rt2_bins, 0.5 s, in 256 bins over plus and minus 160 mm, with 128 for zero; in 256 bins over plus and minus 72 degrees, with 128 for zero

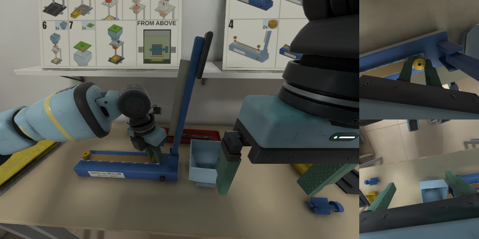R 346 -120 988, 0 0 -100, 0 100 0, 110. L 526 82 826, 0 -13 -99, -53 -84 10, 26. Base. Camera 256 0 1153, 84 0 -55, 0 -100 0

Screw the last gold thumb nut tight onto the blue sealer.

0 128 128 128 128 128 128 0 128 128 129 132 138 206 161 128 128 128
